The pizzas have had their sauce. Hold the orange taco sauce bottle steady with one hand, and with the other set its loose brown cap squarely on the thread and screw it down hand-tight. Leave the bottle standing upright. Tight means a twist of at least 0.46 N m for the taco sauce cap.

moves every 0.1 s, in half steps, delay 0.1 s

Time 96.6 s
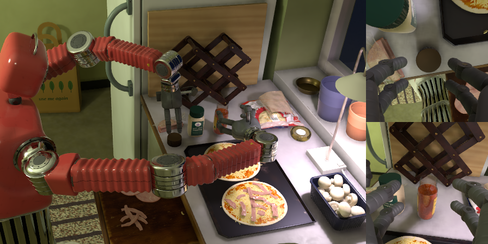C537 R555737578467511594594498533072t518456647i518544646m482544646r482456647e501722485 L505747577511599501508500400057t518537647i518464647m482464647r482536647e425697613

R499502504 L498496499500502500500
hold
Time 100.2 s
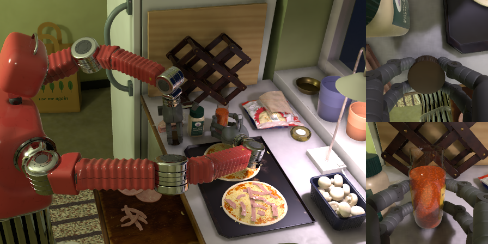C537 R549753592467514593594500533042t518472646i518530646m482529646r482474646e502727491 L506760576511599501511500401029t520521645i518476645m482476646r482523646e427703614

R491462468500494500500 L491444510493432502500
R486460458500492500500 L488444513491414503500
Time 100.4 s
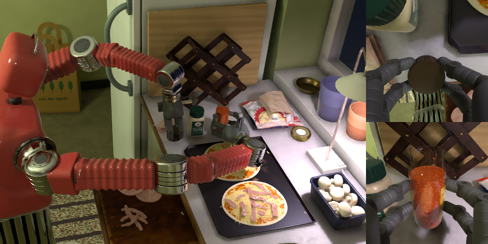C537 R549750590465514593594500535042t518472646i518530646m482529646r482474646e502725489 L505754577509600500529498404029t520521645i518476645m482476646r482523646e426700613

R473464444500488500500e490474457 L484448518491406503500
R461470436500484500500 L483448522492404506500
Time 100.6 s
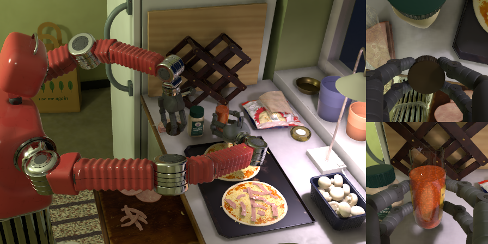C537 R547746585463514592593500537042t518472646i518530646m482529646r482474646e501723485 L504749578508600500558495419029t520521645i518476645m482476646r482523646e425697613

R449484428500482500500 L480452523492404506500
R439498425500482500500 L478452523492406506500
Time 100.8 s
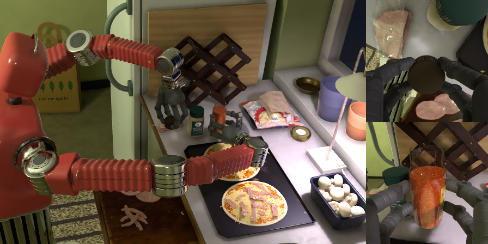C537 R543744579458514589590500543042t518472646i518530646m482529646r482474646e500721478 L503744581506600500582495443029t520521645i518476645m482476646r482523646e423694613

R429504430500482500500 L477454527494406505500
R420504440500482500500 L477454528496404505500e479468506
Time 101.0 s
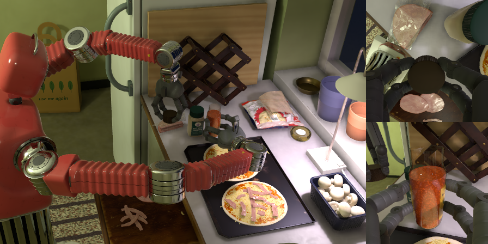C537 R536745571452514587588501548042t518472646i518530646m482529646r482474646e498721470 L500740583505600499596495473029t520521645i518476645m482476646r482523646e422691615

R415504457500480500500 L474456523496404507500t498469484i501546473m501547473r501454473e478468504
R407504468500480500500 L471454520496402507500i501546473m501547473r501454473e479466502
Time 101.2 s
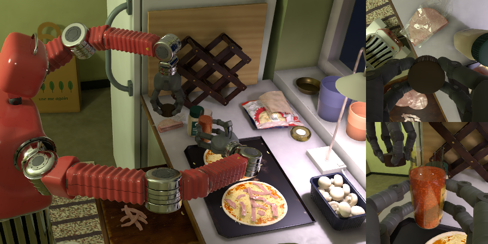C537 R528745565447514584585501553042t518472646i518530646m482529646r482474646e496720464 L498735586504600499600497507029t520521645i518476645m482476646r482523646e419688615

R404502485500480500500 L469452513496406507500i501546473m501547473r501454473
R401498501500480500500 L469452507498404508500i501546473m501547473r501454473
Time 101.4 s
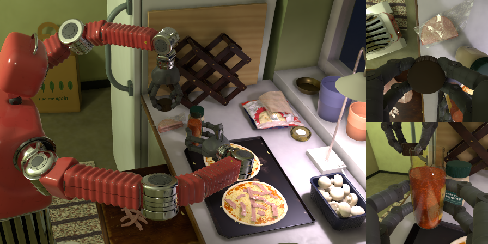C537 R518746562441514580581500559042t518472646i518530646m482529646r482474646e494721459 L495731588502600498592499540029t520521645i518476645m482476646r482523646e417685616

R403496516500482500500e493490489 L467454498500406508500i501546472m501547472r501454472
R406494528500482500500 L465456491500404506500t498469484i501546472m501547472r501454472
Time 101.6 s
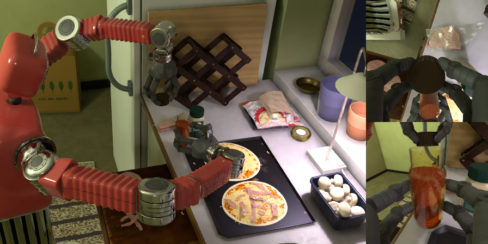C537 R506746564435514575576500565042t518472646i518530646m482529646r482474646e493720457 L491725589499600497567503574029t520521645i518476645m482476646r482523646e415681615

R412492534500482500500 L464458483500404506500i502546473m502547472r502454472
R419492540500482500500 L464460474500404508500i502546473m502547472r502454472
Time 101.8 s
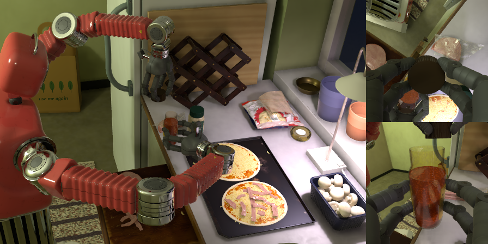C537 R499746566432514572572500569042t518472646i518530646m482529646r482474646e493719458 L489722588499600497547503588029t520521645i518476645m482476646r482523646e412678614

R430494537500486500500 L466466469501404509500i502546473m502547472r502454472
R439494534500488500500 L467470465501404509500i502546473m502547472r502454472e476466470
